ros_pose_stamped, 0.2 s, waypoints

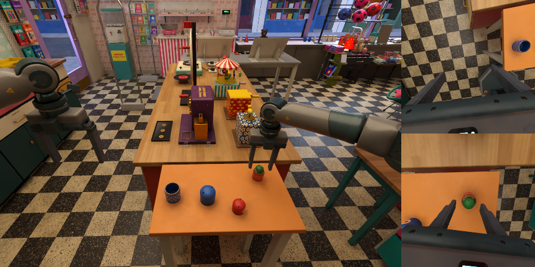R 695 -244 77, 0 0 -100, -15 -99 0, 67. L 576 375 230, 0 0 -100, 0 -100 0, 128. Base. Camera 145 1 630, 81 0 -58, 0 -100 0
right_pose: {position: {x: 0.6954, y: -0.2442, z: 0.0769}, orientation: {x: 0.997, y: -0.075, z: 0.002, w: 0.001}}
right_gripper: {position: 0.0672}
left_pose: {position: {x: 0.5759, y: 0.3752, z: 0.2297}, orientation: {x: 1.000, y: 0.000, z: -0.001, w: 0.000}}
left_gripper: {position: 0.1280}
base: {forward: 0.0000, left: 0.0000, turn_left: 0.000}

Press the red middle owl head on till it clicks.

right_pose: {position: {x: 0.6618, y: -0.2204, z: 0.1084}, orientation: {x: 0.997, y: -0.075, z: 0.003, w: 0.000}}
left_pose: {position: {x: 0.5757, y: 0.3754, z: 0.2298}, orientation: {x: 1.000, y: 0.000, z: -0.002, w: 0.000}}
